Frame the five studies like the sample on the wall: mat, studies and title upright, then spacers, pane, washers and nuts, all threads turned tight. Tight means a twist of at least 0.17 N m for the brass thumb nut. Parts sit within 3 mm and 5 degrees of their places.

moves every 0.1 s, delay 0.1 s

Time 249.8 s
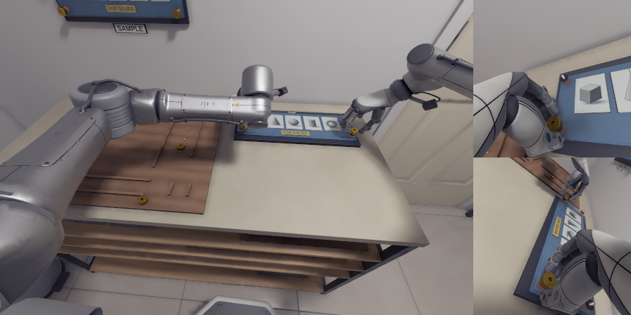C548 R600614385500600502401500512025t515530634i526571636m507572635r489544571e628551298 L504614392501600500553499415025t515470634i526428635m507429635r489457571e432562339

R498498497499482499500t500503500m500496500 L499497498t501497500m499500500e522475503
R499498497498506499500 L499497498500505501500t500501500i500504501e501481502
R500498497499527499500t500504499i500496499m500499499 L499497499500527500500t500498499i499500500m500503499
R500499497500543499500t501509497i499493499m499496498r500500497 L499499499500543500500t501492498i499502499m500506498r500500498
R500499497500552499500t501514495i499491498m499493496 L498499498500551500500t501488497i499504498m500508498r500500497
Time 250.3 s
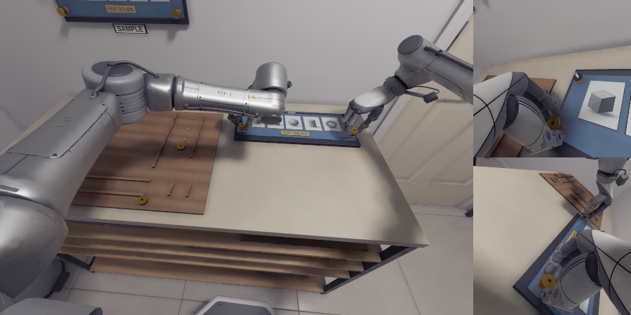C548 R600614384500600501400500496020t516532634i526569635m507567636r489544571e624552303 L504614392500600500565500424021t516467634i526431636m506430636r489457571e437553340

R500499498500554500500t501514496r500500497 L498499498500554499500t501487496m500507497r500500497
R499499499501551500500t501513496i499492498m500493497r500500497e521471471 L498499499500550499500t501487496i500505498m500508497r500500497
R499498498501545501500t501513497r500500497 L498499500500544499500t501487496r500500497
R499498498502540501500t501513496m500494498r500500497 L498499500500539499500t501487496r500500497
R499499498501538500500t500513496r500501497e506500490 L499498500500538498500t501487496i499505499r500499497e479493493
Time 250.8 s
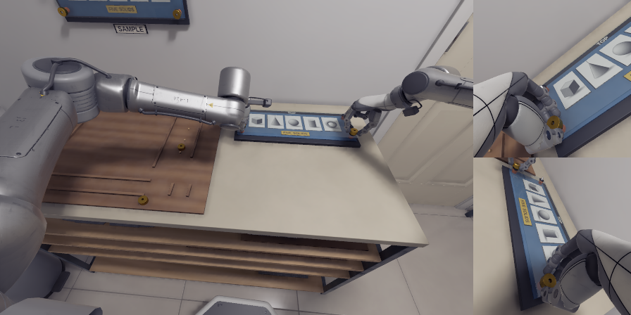C548 R600614384501600499435502576017t516534634i526567635m507567634r489544566e639541285 L504614392499600500482500402017t516465634i526432634m507432635r489457567e415550337

R498499498501538500500t500513496r500501497 L499498500500539498500t501487496r500499497
R498499499501540500500t500512496r500501497 L499498500500540499500t501487496r500499497
R498498499502540500500t500512496 L499499500500540499500t501486496i499504499r500499497
R498498499502539500500t500512496r500501498 L499499501500539499500t501486496
R498499499501539500500t500512496 L499498501500538499500t501486496r500499499
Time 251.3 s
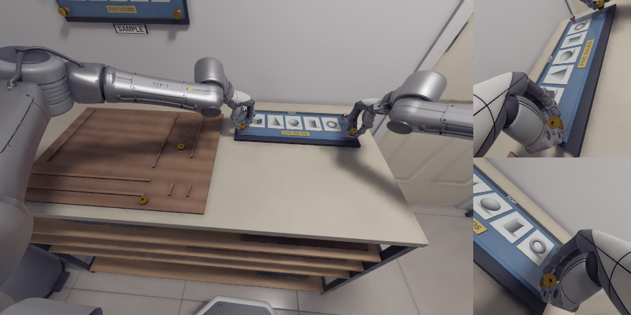C548 R600614384500600499501501600017t516534633i526567635m507567635r489545562e641544282 L503615392499600500421499438017t516465634i525433635m507432635r489455562e408543335

R498499500500540500500t500512496i498491497r500502499 L500498501500538499500t501486496r500498499e515519507
R498498500500541499500t500512496 L500498500500539499500t501486496e519541507
R498498500500543499500t500512497 L500498500499543500500t501486496
R498498500500548499500t500512497 L500499500499548500500t501485496
R499498500500548499500t500507498i499496499m500496499e468510536 L501498499499548499500t500492498i500503499m500504499
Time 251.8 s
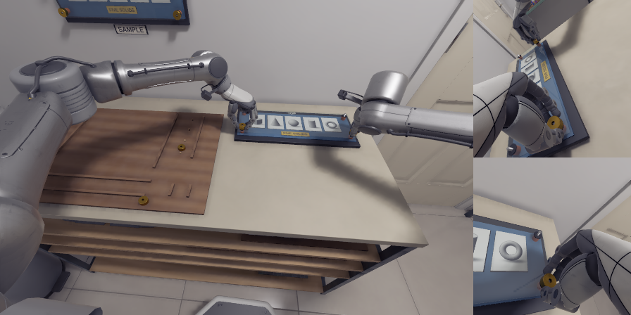C548 R600615384499600499568501574017t516534633i526567635m507567635r489547560e635550292 L503615392500600500400500506017t516465634i525432635m507432635r489453560e416552337

R498498500500539499500t500501500i500499500m500499500 L502498498499539499500t500499500i500501500m500501500
R498498500500526499500t500500499i500501500m500501500 L502498498499526500500t500501500i500499500m500499500
R499498499500513499500i500501500m500501500 L501498498500512501500t500501500
R499498499t500499500i500501500m500501500 Li500499500m500498500
Rt500499500i500502500m500501500 Lt500500499i500498500m500498500
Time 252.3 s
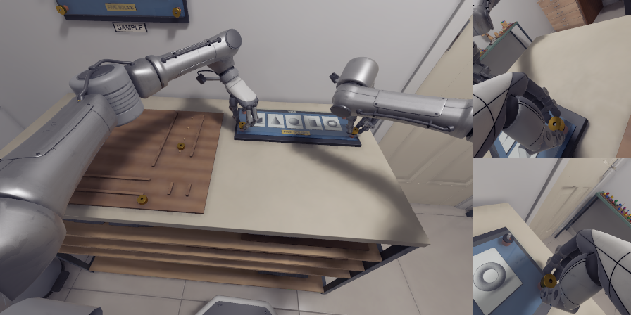C548 R600614384499600500597501524020t516532633i526568635m507568635r489547560e624552303 L504613392501600500420501560021t515469635i525432635m507432635r489453560e435555340

Rt499497500i500504500m500504500 Lt500502499i500496500m500496500
Rt500498500 Lt500503499i500497500
R499499499500499500500i500503500r500499501 L499499498500499500500i500499500
R499499499500490500500t500499500m500502500r500498505 L499499499500490500500m500499500r500501502
R500498499500478500500t500498501r500497507 L499499499500479500500t500501501i500499501m500499500r500503506e476498497
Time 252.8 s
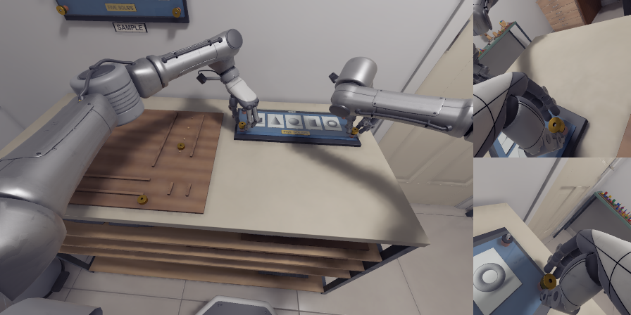C548 R600613384500600500597500524026t515530633i526572635m507572635r489547560e623552303 L504613392500600500420500560028t515471633i526428635m507427635r489453560e435555340

R500498499500464500500r500497507 L498499498500465500500r500503507
R500498498500454500500i499501500r500499506 L498499498500453500500r500502507
R500499497500451500500e526493470 L498500498500451500500i500499500r500501505
R500499498501454500500 L499499498501454499500r500500504
R501500499501456501500r500500501 L499499498501457499500
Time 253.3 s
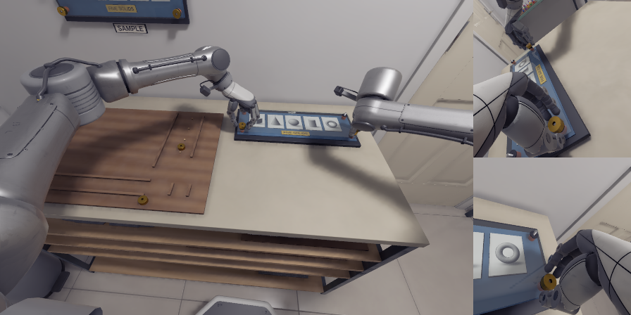C548 R600614384501600498562501578030t515528634i525574635m507574635r489544570e635549291 L503614392499600499400499499030t515473634i526427636m507426635r489456569e415552337

R501499499501458501500e513491479 L500500498500458499500r500500501e486497494
R501498499501459501500 L500500498500459499500
R500498499500459501500 L500500498501460499500
R500498499500460501500e499482500 L500499498502460499500
R501498500500462501500 L500499499501461500500
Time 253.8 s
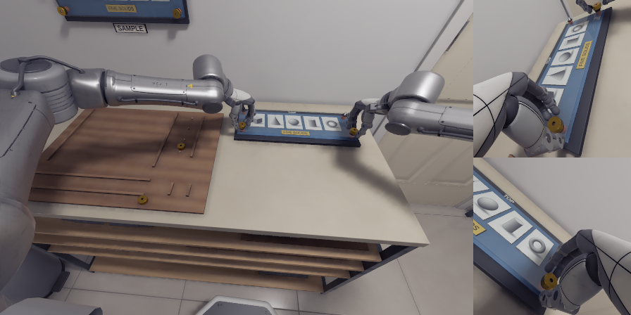C548 R600614384501600499489501599030t515528634i525574635m507574635r489544571e641543281 L503614392500600499429499430030t515473634i526426636m507426635r489457571e407550335

R501497501501462501500 L500500499501462500500
R500498501501462500500e493512513 L500500499501461501500
R499498500500460500500e490527519 L500500499500459501500
R499499499499454500500 L500499499500454501500
R498499499499448501500t501503500i500498500m500498500 L500500499500449501500t501497500i500504500m500503500
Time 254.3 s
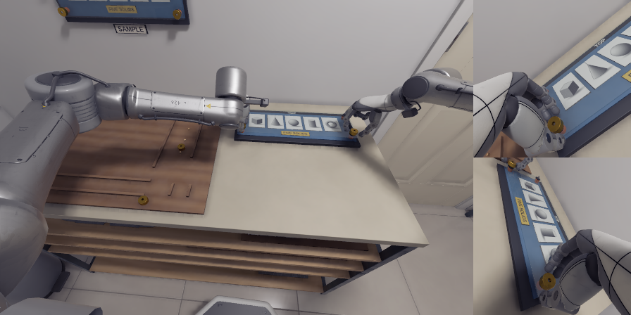C548 R601614385502600500427501568030t515528634i525574635m507574635r489544571e639544285 L504614392501600500493500400030t515473634i526426636m507426635r489457571e416557337

R498498499499446501500t501506500i500495500m500495500 L500499499500447501500t501494500i500506500m500505500e553508507
R497498499499449500500 L500499498500449502500i500506500m500505500e553491506
R497498498499459500500t501505500i500495500m500495500 L500498498500459502500t501495500i500505500m500505500e546480505
R498498497499475499500t500501500i500499500m500499500 L500497498500475502500t500498499i500502499m500501499e532478503
R499498497499499499500t501507498i500497499m500498499r500500499 L499498498500499501500t501492497i499504498m500504497r500500498e508480502
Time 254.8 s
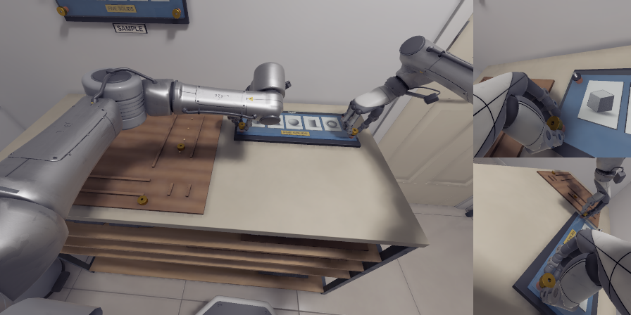C548 R600614384499600502401499486020t516533635i525570636m507569635r489544571e621552305 L504614392501600500573500431020t516467635i526432636m507430636r489457571e439555340

R499498498499521499500t501513496i499494498m500496498r500500497 L499498498500521501500t501487496i499507498m500507497r500500497e485485500
R499498498499539499500t501515495i499493498m500495497 L498497498500538500500t501487496i499507498r500500497
R499498497499549499500t501515496i499492498m500493498r500500497 L498497498500549500500t501487497i499507498r500500497
R499498497500554500500t501514496r500500497e535484459 L498498498500554499500t501487496i498507498m499508497r500500497
R499498498501553500500t501514496r500500497 L498498499500553499500t501487496r500500497
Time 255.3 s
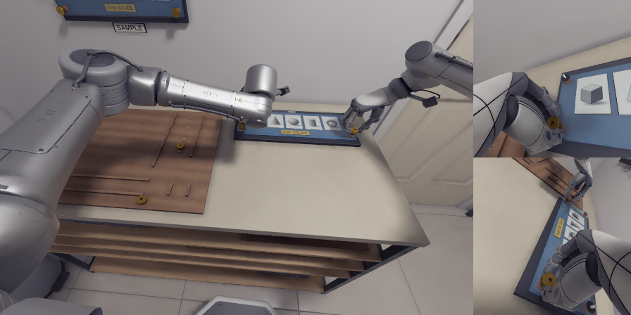C548 R600614384501600500404502527017t516535634i526569635m507567634r489544568e631550295 L504614392499600500539500408017t516465634i526433635m507430635r489457568e429548340

R499498498502547500500t501514496r500500497e516473476 L497498499500547499500t501487496r500500497
R498498498502542501500t501514496r500501497 L498498500500541499500t501487496m500508497r500499497
R498499498501540501500t501513496i499493498m500495498r500501497e507495488 L498498500500540499500t500487496i499508497r500499497
R497499498501540501500t501512496r500501497e506512492 L498498500500541499500t500487496
R497498498501541500500t501511497i499494498m500496498r500501498 L498498500500541499500t500487496i499507498r500499498
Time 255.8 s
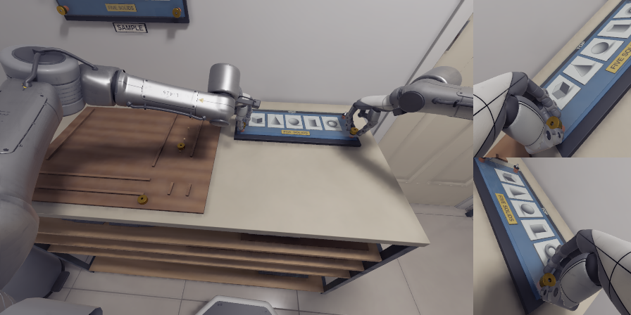C548 R601614384501600499456502590017t516535634i526568635m507567635r489544563e641540282 L504614392499600500458499409017t516465634i525433635m506431635r489456563e411545336

R497498499501540500500t501511497 L498498500500540499500t500486496
R497498499501538500500t501511497m499495498r500502499 L498498501500538498500t500486495r500499499
R497498500501537500500t501512496m499494498 L498498501500536499500t500486496r500498499
R497498500501538499500t501512496i498493498 L499497501501537499500t500486496i499506498m500506498e510522505
R498498500501540499500t501513496e482507526 L500497501500540499500t500486496e513547506
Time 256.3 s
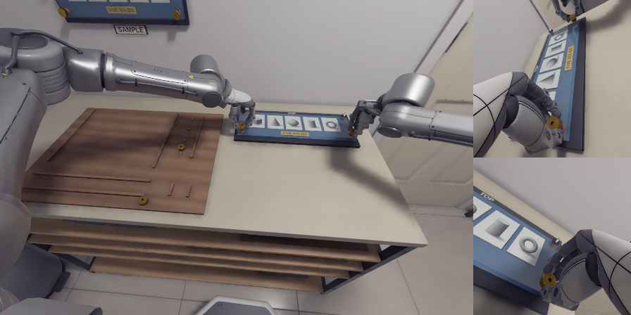C548 R600615384500600499525501597017t516535634i526569635m506567635r489547560e640549284 L503615392499600499409499459017t516466634i526434635m506432635r489454561e410538336

R498498501500543499500t501514496i498492498 L499498500499543499500t500486496
R498498501500549500500t501514496 L500498500499548499500t500486496i499505498
R499498500500550499500t501510498i499495499m500496499 L501498499500550499500t500492498i499504499m500504499
R499498500500541499500t500502500i500499500m500499500e470508532 L502497499500541499500t500498500i500501500m500501500
R498497500500529499500t500500499i500501500m500501500 L502497498499529500500t500501500i499500500m500499500
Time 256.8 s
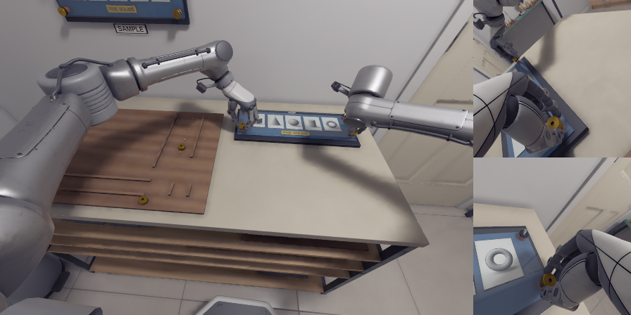C548 R600615384499600500588501548017t516534634i525568635m506566635r489547560e629553298 L503615392500600500407500537017t516466634i526434635m506432635r489453560e425554339

R498497500500515499500i500501500m500501500 L501498498499515500500i500499500
R499498500t500500499i500501499m500501499 L501498498t500500499m500499500
Rt500499500i500502500 Lt500499499i500498500m500498500
Rt499497500i500504500m500504500 Lt500502499i500496500m500496500
Rt499496500i500504500m500504500 Lt500502500i500496500
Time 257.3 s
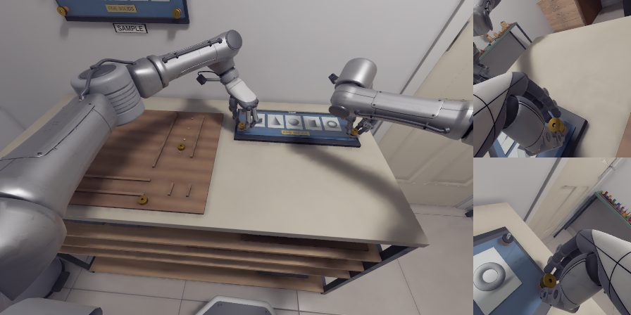C548 R600614384499600499597501524021t516532634i526570635m506569635r489547560e623554303 L504614392501600499420501560023t515470634i526432635m506430636r489453560e435555340

Rt500497500i500502500 Lt500502500
R500499499t500498500r500498505
R501499499m501501500r500497507
Rr500497507 Li500499500r500501502
Rr500499506 Li500498500r500503506
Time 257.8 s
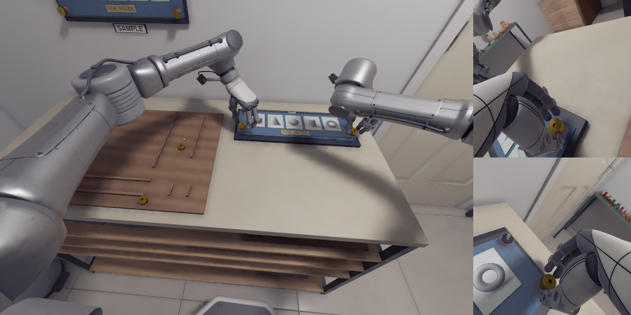C548 R600614384500600499597500524029t515529634i526574635m506573635r489545564e623554303 L504614392500600499420501560028t515472634i526428635m506427636r489453560e436555340

Lr500503507
Rr500500503 Lr500502507
R499499499500492500500 L499499499501493500500r500501505
R499499499500481500500 L499499499501482500500r500500504e479498499
R499498498500467500500 L498499499500467501500r500500502
